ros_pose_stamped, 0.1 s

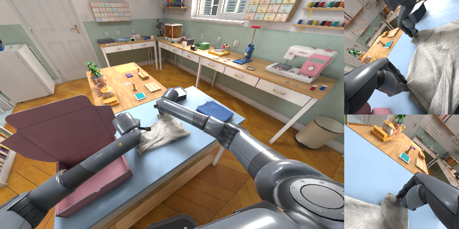R 730 -96 42, 1 1 -100, 97 24 1, 0, tips 15 38 125, 24 51 125, 6 51 125, -13 48 121. L 570 72 56, 0 11 -99, -99 13 1, 0, tips 16 -39 124, 24 -52 126, 6 -49 124, -13 -48 121. Base. Head -14 43. Camera 130 -21 579, 71 -18 -68, -25 -97 0
right_pose: {position: {x: 0.7303, y: -0.0958, z: 0.0419}, orientation: {x: -0.616, y: -0.788, z: -0.006, w: 0.000}}
right_gripper: {position: 0.0000}
right_thumb: {thumb_x: 0.0153, thumb_y: 0.0381, thumb_z: 0.1246}
right_index: {index_x: 0.0238, index_y: 0.0507, index_z: 0.1250}
right_middle: {middle_x: 0.0056, middle_y: 0.0511, middle_z: 0.1248}
right_ring: {ring_x: -0.0126, ring_y: 0.0478, ring_z: 0.1213}
left_pose: {position: {x: 0.5697, y: 0.0723, z: 0.0563}, orientation: {x: -0.659, y: 0.750, z: 0.040, w: 0.037}}
left_gripper: {position: 0.0000}
left_thumb: {thumb_x: 0.0159, thumb_y: -0.0388, thumb_z: 0.1242}
left_index: {index_x: 0.0239, index_y: -0.0524, index_z: 0.1255}
left_middle: {middle_x: 0.0056, middle_y: -0.0486, middle_z: 0.1243}
left_ring: {ring_x: -0.0126, ring_y: -0.0480, ring_z: 0.1211}
base: {forward: 0.0000, left: 0.0000, turn_left: 0.000}
head: {pan: -0.250, tilt: 0.750}

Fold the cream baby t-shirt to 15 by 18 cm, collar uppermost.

right_pose: {position: {x: 0.7293, y: -0.0964, z: 0.0472}, orientation: {x: -0.599, y: -0.801, z: -0.006, w: 0.001}}
right_thumb: {thumb_x: 0.0190, thumb_y: 0.0629, thumb_z: 0.1150}
right_index: {index_x: 0.0228, index_y: 0.0365, index_z: 0.1189}
right_middle: {middle_x: 0.0056, middle_y: 0.0448, middle_z: 0.1214}
right_ring: {ring_x: -0.0131, ring_y: 0.0479, ring_z: 0.1212}
left_pose: {position: {x: 0.5859, y: 0.0791, z: 0.0530}, orientation: {x: -0.678, y: 0.732, z: 0.046, w: 0.043}}
left_thumb: {thumb_x: 0.0204, thumb_y: -0.0674, thumb_z: 0.1117}
left_index: {index_x: 0.0220, index_y: -0.0327, index_z: 0.1165}
left_middle: {middle_x: 0.0056, middle_y: -0.0416, middle_z: 0.1204}
left_ring: {ring_x: -0.0132, ring_y: -0.0486, ring_z: 0.1211}
head: {pan: -0.248, tilt: 0.749}
